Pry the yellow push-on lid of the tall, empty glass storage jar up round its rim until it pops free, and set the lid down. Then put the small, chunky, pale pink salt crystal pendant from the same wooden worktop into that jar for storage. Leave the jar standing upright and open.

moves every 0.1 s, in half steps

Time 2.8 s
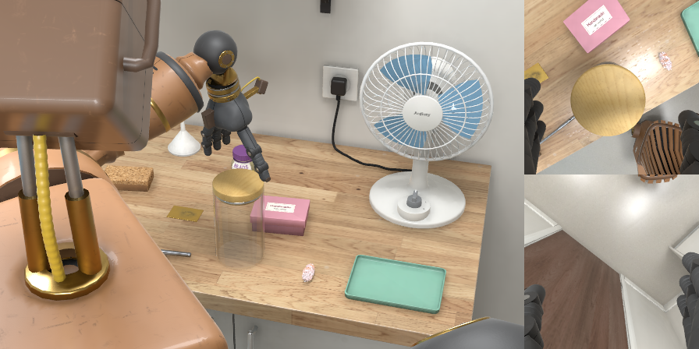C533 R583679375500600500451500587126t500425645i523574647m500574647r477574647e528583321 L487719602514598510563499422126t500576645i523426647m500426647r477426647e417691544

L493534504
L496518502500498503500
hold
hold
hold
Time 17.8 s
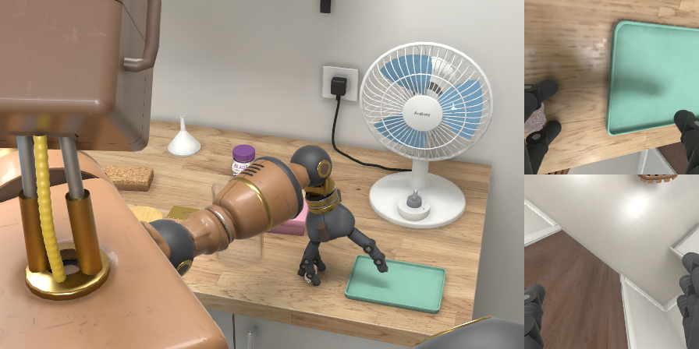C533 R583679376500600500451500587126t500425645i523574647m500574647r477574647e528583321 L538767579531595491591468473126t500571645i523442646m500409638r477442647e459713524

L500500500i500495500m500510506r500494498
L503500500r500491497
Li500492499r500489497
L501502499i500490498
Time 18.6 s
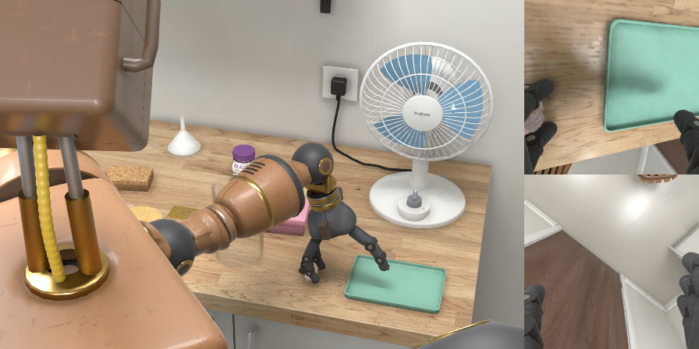C533 R583679375500600500451500587126t500425645i523574647m500574647r477574647e528584321 L539764579531595491591468473126t500571645i523438647m500408638r477438645e460713524

L489434506498500496500
L483412506497502492500
L478400509497504492500
L473396511495504490500
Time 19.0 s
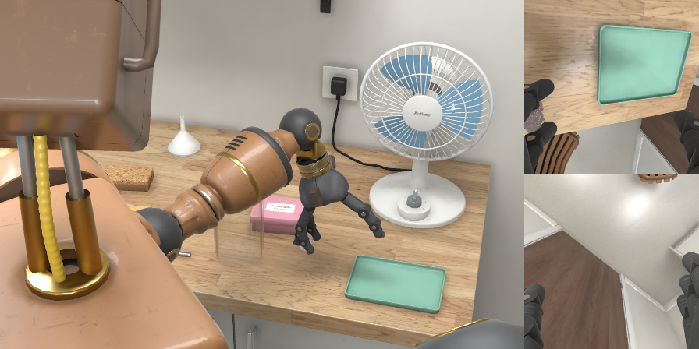C533 R583679375500600500451500587126t500425645i523574647m500574647r477574647e528583321 L535745580536593489589463472126t500571645i523438647m500408638r477438645e454710528

L473394511495504490500
L471396514495504490500
L459402519495504490500
L445414525495504490500
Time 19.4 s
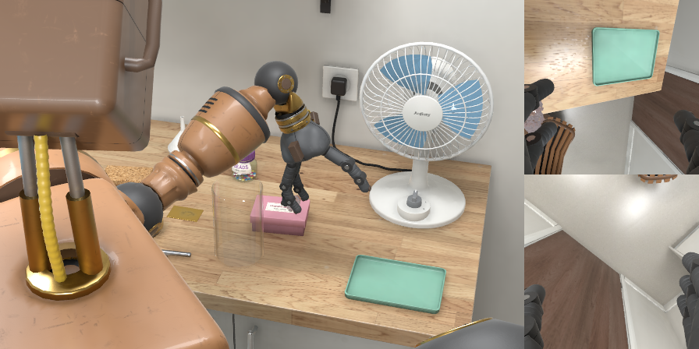C533 R583679375500600500451500587126t500425645i523574647m500574647r477574647e528583321 L527723584542590486585456471126t500571645i523438647m500408638r477438645e446703536

L426440534495504490500
L411466542495504490500
L408488545495504490500
L415500543497504492500
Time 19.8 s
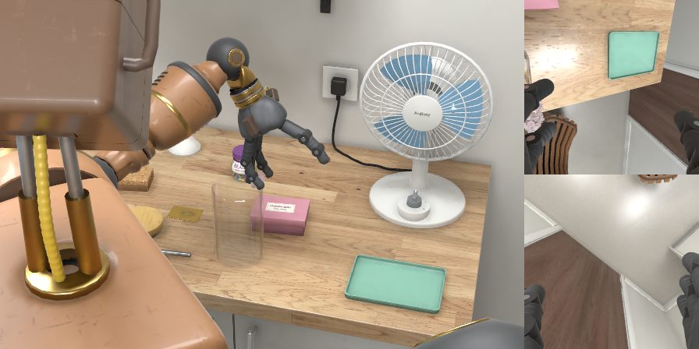C533 R583679376500600500451500587126t500425645i523574647m500574647r477574647e528583321 L509717593548586482581449470126t500571645i523438647m500408638r477438645e428695543

L439504533497502494500
R500500497 L461502518
R501500499 L479500508
L492498503500500500500
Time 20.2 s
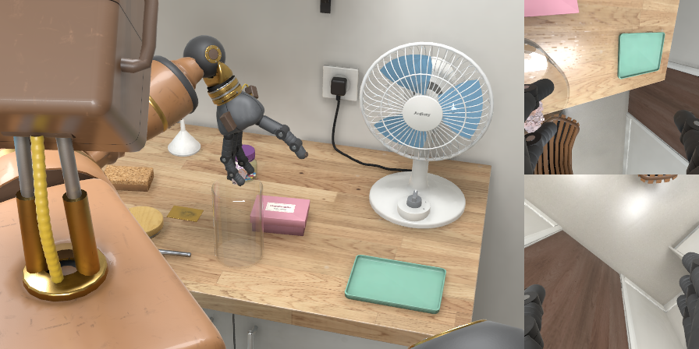C533 R583679375500600500451500587126t500425645i523574647m500574647r477574647e528583321 L501717596549585481579447470126t500571645i523438647m500408638r477438645e419691544

hold
L500502503
L499504501
L499518499
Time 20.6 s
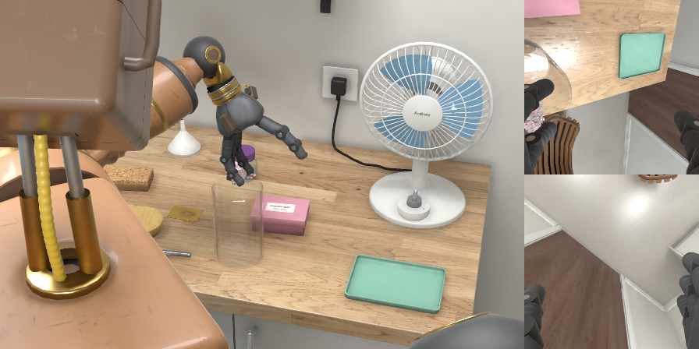C533 R583679376500600500451500587126t500425645i523574647m500574647r477574647e528583321 L501718597549585481579447470126t500571645i523438647m500408638r477438645e419691544

L500536497
L503552497
L503560500
L500564500
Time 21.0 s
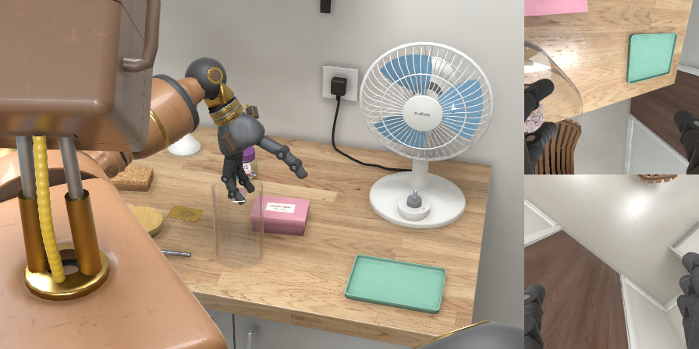C533 R583679375500600500451500587126t500425645i523574647m500574647r477574647e528583321 L502730596549585481579447470126t500571645i523438647m500408638r477438645e419695543

L500564500
L499564499
L499560499
R500500500 L499548499
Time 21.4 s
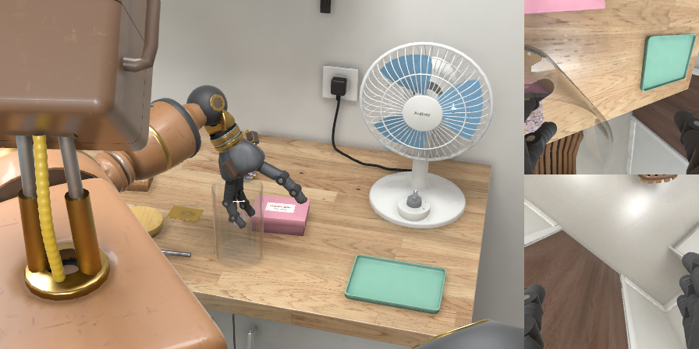C533 R583679375500600500451500587126t500425645i523574647m500574647r477574647e528584321 L501743596549585481579447470126t500571645i523438647m500408638r477438645e420700540

L500538500
L500532500
L500528500
L499524499
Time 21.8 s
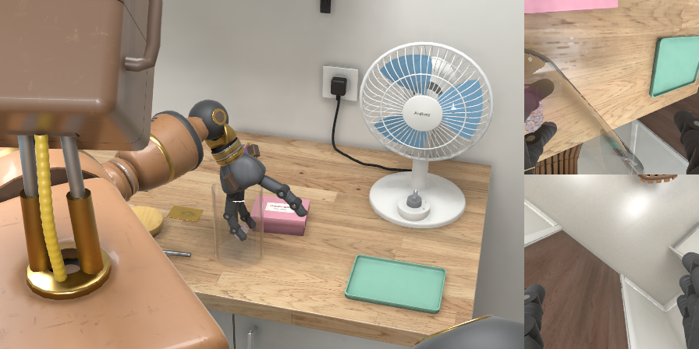C533 R583679376500600500451500587126t500425645i523574647m500574647r477574647e528583321 L502751596549585481579447470126t500571645i523438647m500408638r477438645e422702538

L497520497
L497510497
R499498499 L500502500
R501500499 L504500501
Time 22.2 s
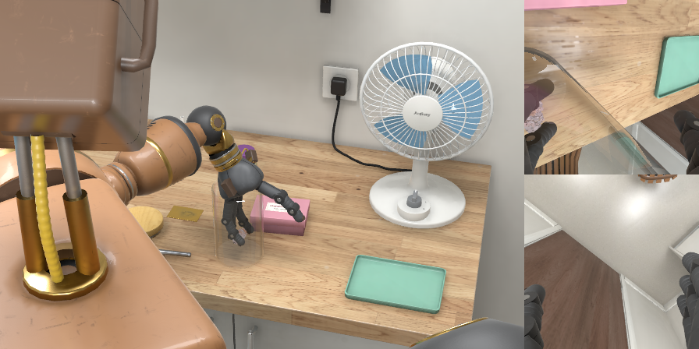C533 R583679375500600500451500587126t500425645i523574647m500574647r477574647e528583321 L501753596549585481579447470126t500571645i523438647m500408638r477438645e422703538

hold
Li500502500m500494496r500502502
Li500503499m500489491r500504503
Li500502499m500489491r500505503
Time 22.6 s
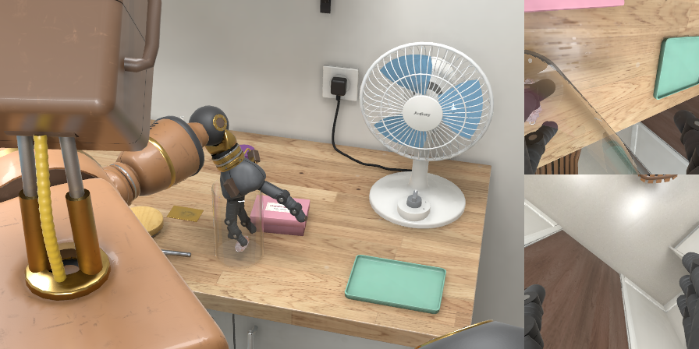C533 R583679375500600500451500587126t500425645i523574647m500574647r477574647e528584321 L502753596549585481579447470126t500571645i523440647m500402633r477439647e423703538

Lm500490491r500503501
Li500499500m500495495r500500499
Lm500499499r500498499
Lm500498498
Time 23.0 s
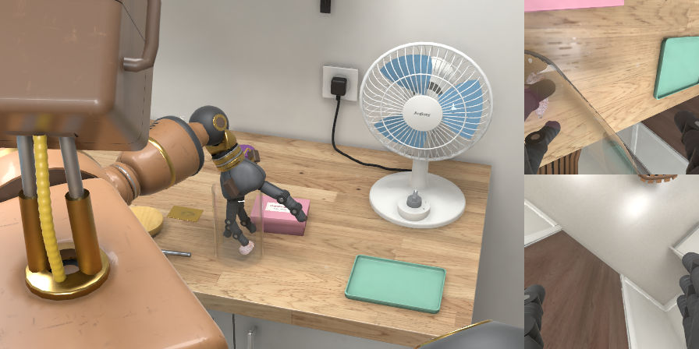C533 R583679375500600500451500587126t500425645i523574647m500574647r477574647e528584320 L502753596549585481579447470126t500571645i523440646m500397629r477440647e423703538

hold
hold
hold
Lm500499499
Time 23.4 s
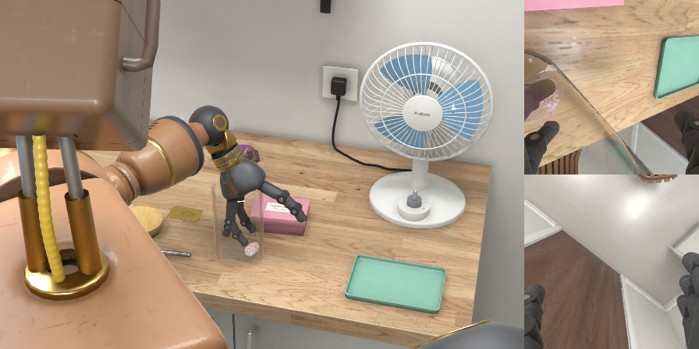C533 R583679375500600500451500587126t500425645i523574647m500574647r477574647e528584320 L502753596549585481579447470126t500571645i523440646m500395627r477440647e423703538

hold
hold
L494498500
hold
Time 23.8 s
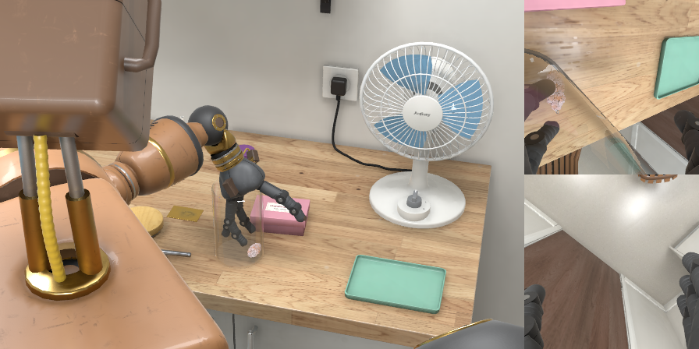C533 R583679375500600500451500587126t500425645i523574647m500574647r477574647e528583321 L501753596549585481579447470126t500571645i523440646m500395627r477440647e422703538

hold
hold
hold
hold
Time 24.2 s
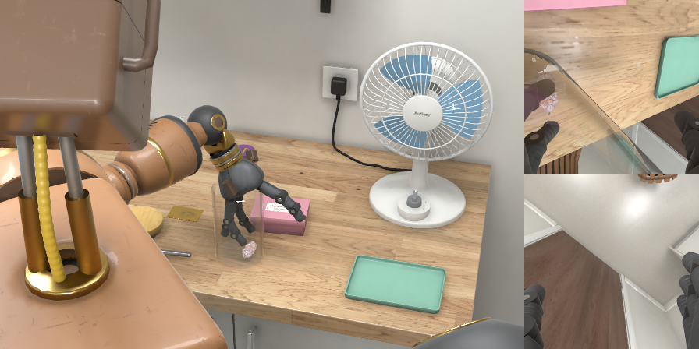C533 R583679375500600500451500587126t500425645i523574647m500574647r477574647e528583321 L501753596549585481579447470126t500571645i523440646m500395627r477440647e422703538

L500482500
L500464500
L500454500
L499450499
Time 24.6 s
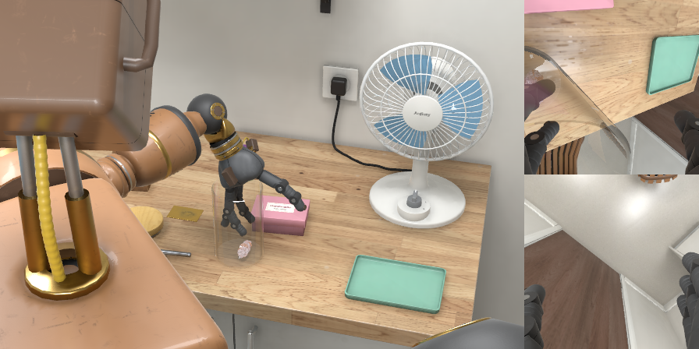C533 R583679375500600500451500587126t500425645i523574647m500574647r477574647e528583321 L501745596549585481579447470126t500571645i523440646m500395627r477440647e421701539

L499434501
L500420500
L500412500
L500410497
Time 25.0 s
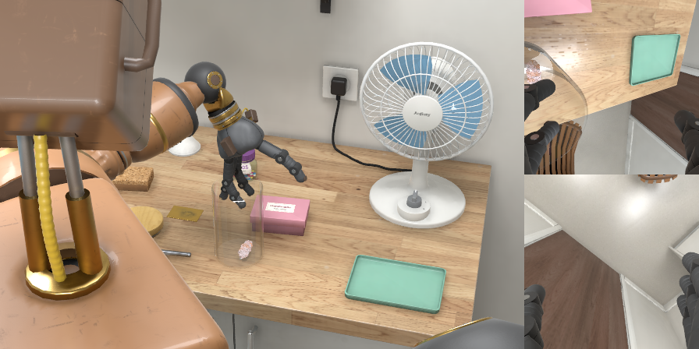C533 R583679376500600500451500587126t500425645i523574647m500574647r477574647e528583321 L501728597549585481579447470126t500571645i523440646m500395627r477440647e419695542

L500412494
R499498499 L502416486
L510434460
L518454437
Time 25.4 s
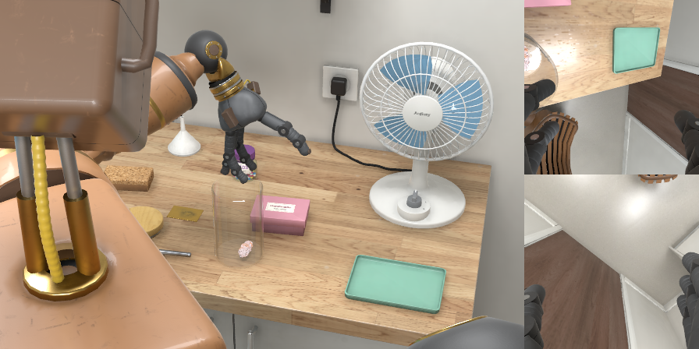C533 R583679375500600500451500587126t500425645i523574647m500574647r477574647e528583321 L503712590549585481580447470126t500571645i523440646m500395627r477440647e417690545

L524470429
L524474429
L518480443
L512484459
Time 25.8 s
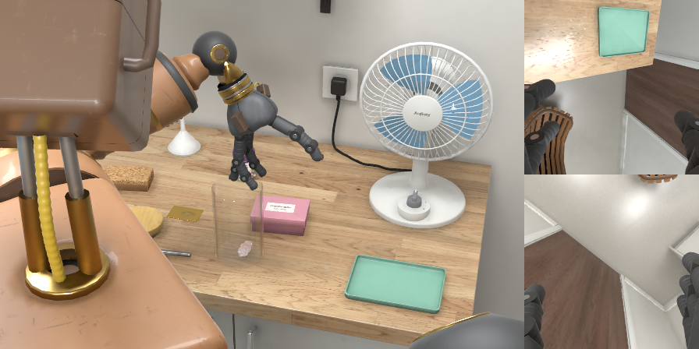C533 R583679375500600500451500587126t500425645i523574647m500574647r477574647e528583321 L508707577549585481580447470126t500571645i523440646m500395627r477440647e412689544

L505492480
L503498494
hold
hold
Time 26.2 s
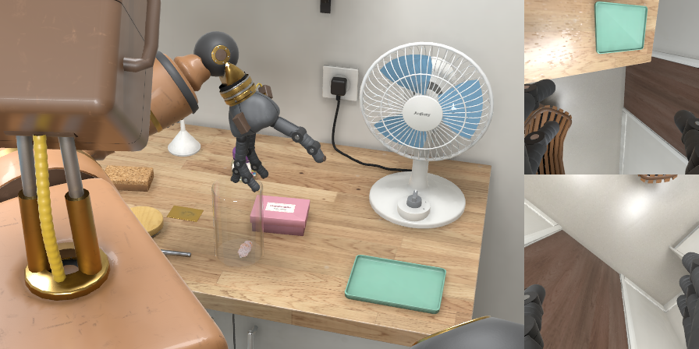C533 R583679375500600500451500587126t500425645i523574647m500574647r477574647e528583321 L508706575549585481579447470126t500571645i523440646m500395627r477440647e412689544

hold
hold
hold
L501498499
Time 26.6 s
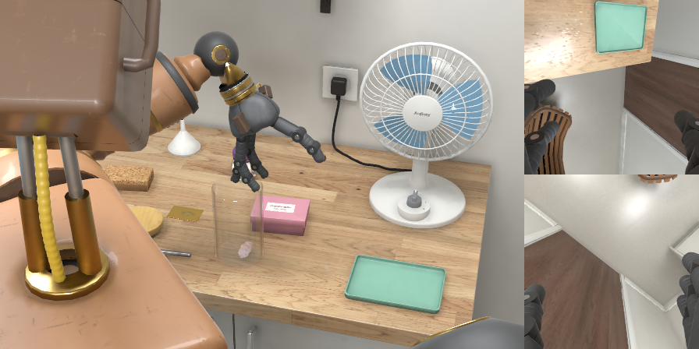C533 R583679375500600500451500587126t500425645i523574647m500574647r477574647e528583321 L508706575549585481579447470126t500571645i523440646m500395627r477440647e412689544

hold
hold
hold
hold
hold
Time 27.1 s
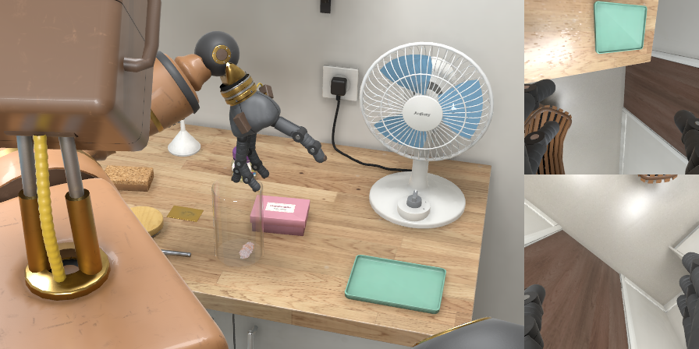C533 R583679375500600500451500587126t500425645i523574647m500574647r477574647e528583321 L508706575549585481579447470126t500571645i523440646m500395627r477440647e412689544

hold
hold
hold
L499498499
